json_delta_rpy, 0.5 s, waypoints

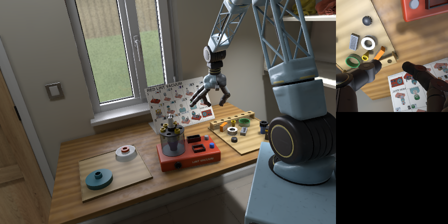R 443 -479 224, 6 -16 -99, 94 34 0, 40, tips 0 -33 176, 30 125 157, 0 31 178, -30 125 157. Base. Camera 119 649 699, 44 -80 -40, -89 -44 -10

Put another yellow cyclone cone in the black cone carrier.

{"arm": {"position": {"x": -75.1, "y": -122.6, "z": -125.8}, "rotation": {"roll": -4.6, "pitch": -1.4, "yaw": 25.3}, "thumb": {"thumb_x": 0.0, "thumb_y": 0.5, "thumb_z": -0.1}, "index": {"index_x": 0.0, "index_y": 0.1, "index_z": -0.1}, "middle": {"middle_x": 0.0, "middle_y": -0.3, "middle_z": 0.0}, "ring": {"ring_x": 0.0, "ring_y": 0.1, "ring_z": -0.1}}}
